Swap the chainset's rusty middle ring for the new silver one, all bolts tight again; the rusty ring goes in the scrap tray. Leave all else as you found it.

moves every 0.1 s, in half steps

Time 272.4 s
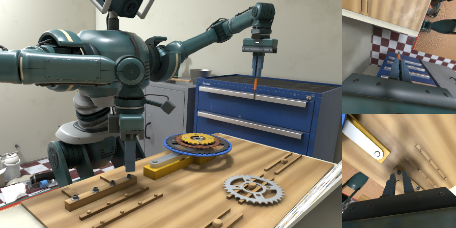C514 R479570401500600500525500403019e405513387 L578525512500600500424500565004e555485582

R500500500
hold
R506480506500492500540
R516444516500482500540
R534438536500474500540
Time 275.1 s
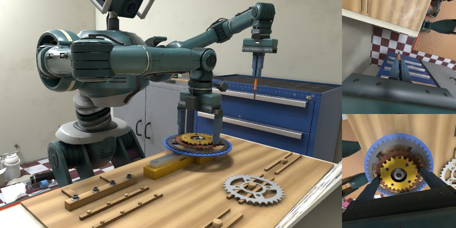C514 R521565445500600500574500433110e460510401 L578525512500600500424500565004e555485582

hold
hold
hold
R500500500500500500460
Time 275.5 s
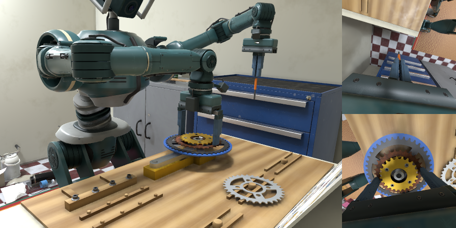C514 R521566445500600500574500433109e460510401 L578525512500600500424500565004e555485582

R500500500500500500460
R500500500500500500460
R500500500500500500490
R500500500500500500490
R500500500500500500490
R500492500
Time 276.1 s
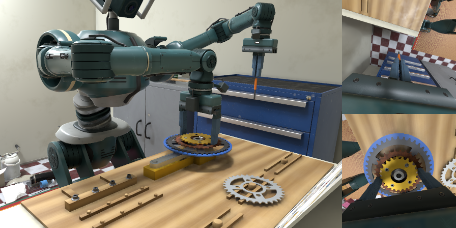C514 R521566445500600500574500433098e460510401 L578525512500600500424500565004e555485582

R500478500
R520474510
R558484531
R588494547
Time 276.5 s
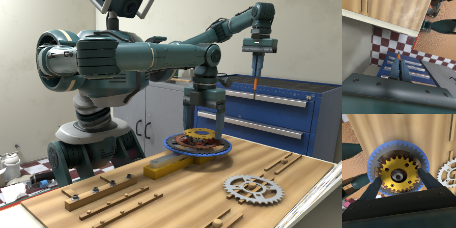C514 R526562448500600500574500433098e465509405 L578525512500600500424500565004e555485582

R598496553
R600496553
R600496553
R594506549
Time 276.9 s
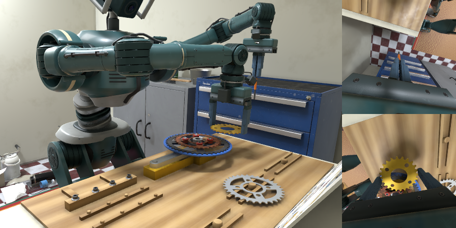C514 R546561459499600500574501433098e481509423 L578525512500600500424500565004e555485582

R588522545
R566552533
R532582516
R510584504
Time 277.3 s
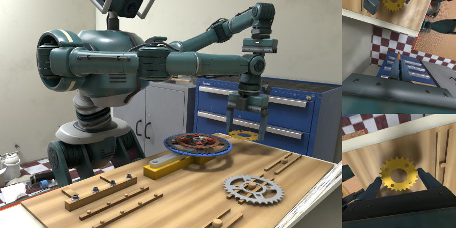C514 R559571466499600500574501433098e489514440 L578525512500600500424500565004e555485582

R502554498
R500520500
hold
hold
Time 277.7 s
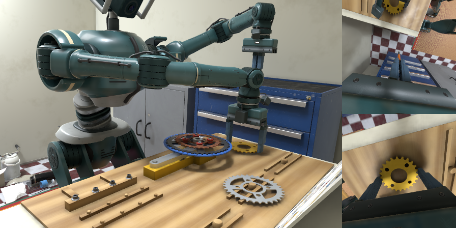C514 R560578466500600500574500433098e489518440 L578525512500600500424500565004e555485582

hold
R500502500
R500506500
R500508500
R500508500
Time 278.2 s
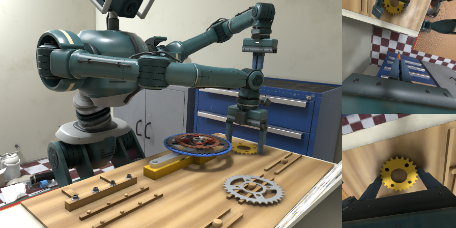C514 R560579466500600500574500433098e489519440 L578525512500600500424500565004e555485582

R500506500
R500506500
R500500500
hold
hold
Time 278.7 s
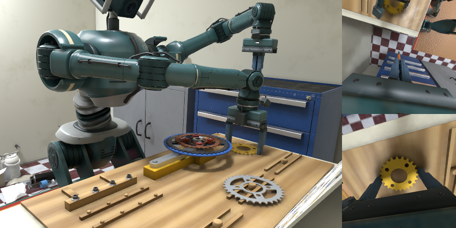C514 R559580466500600500574500433098e489519440 L578525512500600500424500565004e555485582

hold
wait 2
R500500500500500500512
hold
R500500500
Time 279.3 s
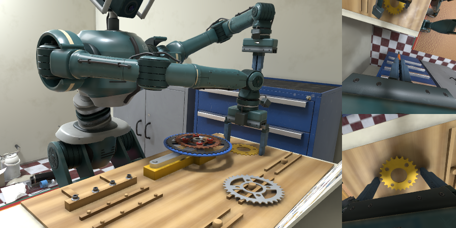C514 R559580466500600500574501433110e489519440 L578525512500600500424500565004e555485582

hold
R500490500
R500470500
R500466500
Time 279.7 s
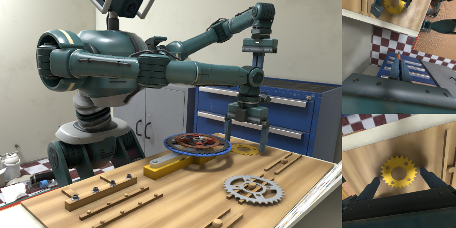C514 R560576466500600500574500433110e489517440 L578525512500600500424500565004e555485582

R500482500
hold
hold
hold
R500460500500500500460
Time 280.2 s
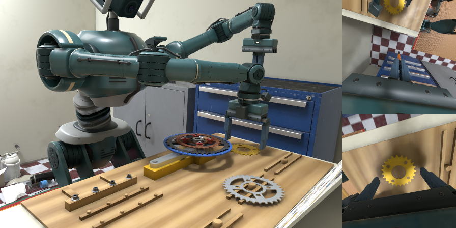C514 R560575466500600500574500433110e489516440 L578525512500600500424500565004e555485582

R494424496500500500460
R472422480500500500460
R448450462500500500460
R432476447500500500460
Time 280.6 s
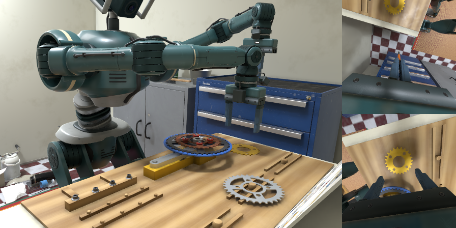C514 R554561462500600500574500433080e486509432 L578525512500600500424500565004e555485582

R425492441500500500460
R421500439500500502460
R421502439500500502464
R419502439
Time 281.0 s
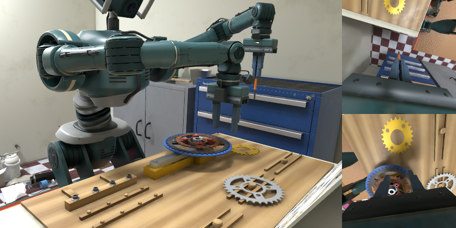C514 R541560451500600500574499433049e473508413 L578525512500600500424500565004e555485582

R419502439
R423508441
R432514447
R456516466
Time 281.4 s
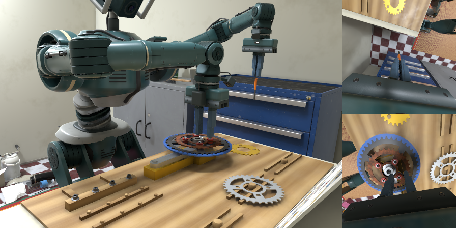C514 R523561438501600500574499433026e458509400 L578525512500600500424500565004e555485582

R482514486
R498508500
hold
hold
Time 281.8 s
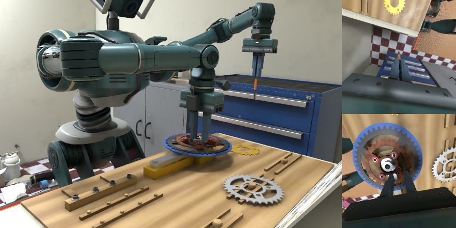C514 R521563436500600500574500433026e456510398 L578525512500600500424500565004e555485582

hold
hold
R500506500
R500512500
R500516500
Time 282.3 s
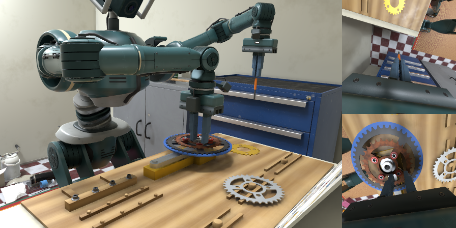C514 R521565436500600500574500433026e456510398 L578525512500600500424500565004e555485582

R500514500
R500510500
hold
hold
hold
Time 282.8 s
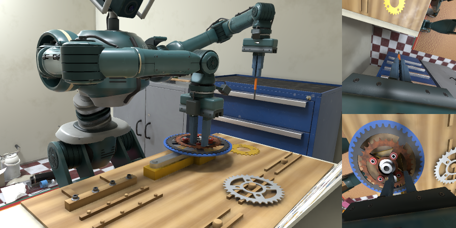C514 R521566436500600500574500433026e456511398 L578525512500600500424500565004e555485582

R500500500500500500473
hold
hold
hold
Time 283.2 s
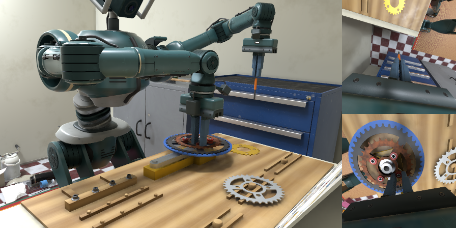C514 R521566436500600500574500433016e456511398 L578525512500600500424500565004e555485582

R500492500
R500476500
R482468494
R446474481
